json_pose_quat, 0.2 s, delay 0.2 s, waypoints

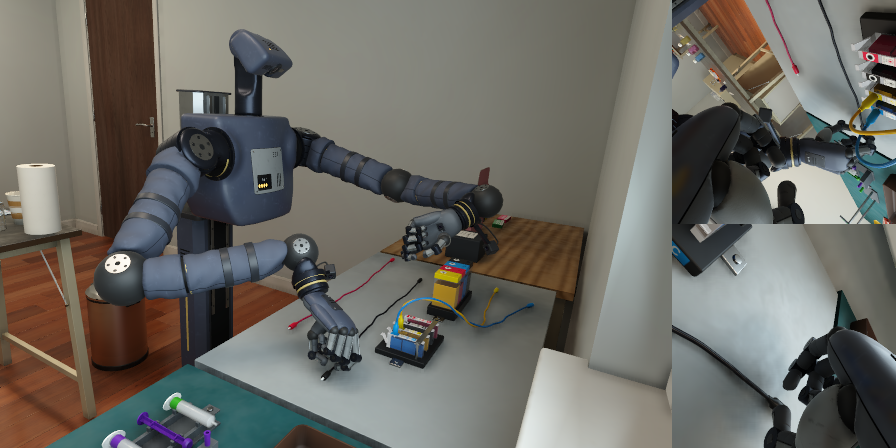R 510 -307 13, 3 -35 -93, 100 0 3, 6, tips 17 32 106, 18 63 107, 6 44 74, -10 40 66, -22 39 59. L 580 -95 186, 3 -97 -22, 90 -7 42, 5, tips 18 -32 106, 18 -62 108, 6 -44 74, -10 -41 66, -21 -39 60. Base. Camera 858 -922 469, -48 84 -25, 86 51 6
{"right": {"position": [0.510, -0.307, 0.013], "rotation": [0.138, 0.699, 0.692, -0.116], "gripper": 0.006, "thumb": [0.017, 0.032, 0.106], "index": [0.018, 0.063, 0.107], "middle": [0.006, 0.044, 0.074], "ring": [-0.010, 0.040, 0.066], "little": [-0.022, 0.039, 0.059]}, "left": {"position": [0.580, -0.095, 0.186], "rotation": [0.533, 0.654, 0.428, -0.323], "gripper": 0.005, "thumb": [0.018, -0.032, 0.106], "index": [0.018, -0.062, 0.108], "middle": [0.006, -0.044, 0.074], "ring": [-0.010, -0.041, 0.066], "little": [-0.021, -0.039, 0.060]}, "base": [0.000, 0.000, 0.000]}

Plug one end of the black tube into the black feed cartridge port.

{"right": {"position": [0.510, -0.307, -0.005], "rotation": [0.139, 0.699, 0.692, -0.115], "gripper": 0.007, "index": [0.018, 0.063, 0.108], "middle": [0.006, 0.043, 0.074], "ring": [-0.010, 0.040, 0.065], "little": [-0.021, 0.039, 0.059]}, "left": {"rotation": [0.534, 0.655, 0.426, -0.322], "little": [-0.021, -0.040, 0.059]}, "base": [0.000, 0.000, -0.001]}
